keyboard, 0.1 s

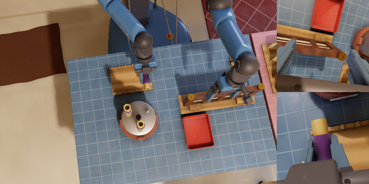R 36 1414 363, 6 87 -48, -99 -1 -14, 30. L 318 1219 245, -17 95 -27, -96 -22 -19, 94. Camera 1485, 0 98 21, 100 0 0

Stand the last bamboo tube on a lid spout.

R> r19 s3 k4 x29
